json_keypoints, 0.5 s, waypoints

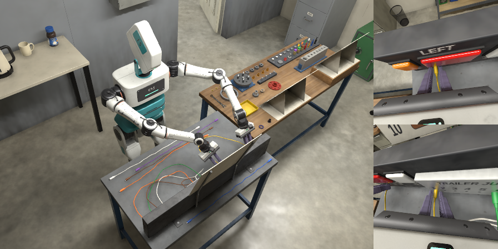R 671 148 54, 50 35 -79, 0 -91 -41, 19. L 692 403 57, 50 6 -86, 0 -100 -7, 19. Base. Camera 1400 -822 1716, -50 45 -74, 63 77 4
{"right": {"points": [611.2, 105.6, 149.2, 670.9, 165.9, 62.1, 670.8, 130.0, 46.1]}, "left": {"points": [631.1, 396.1, 160.5, 691.5, 383.5, 55.7, 691.6, 422.7, 58.5]}, "base": [0.0, 0.0, 0.000]}

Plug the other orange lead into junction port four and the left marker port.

{"right": {"points": [547.4, 3.2, 193.9, 614.0, 44.6, 101.0, 605.0, 9.0, 86.9]}, "left": {"points": [565.8, 355.5, 201.8, 628.4, 357.1, 97.5, 619.1, 395.2, 99.9]}, "base": [0.1, 0.0, 0.000]}
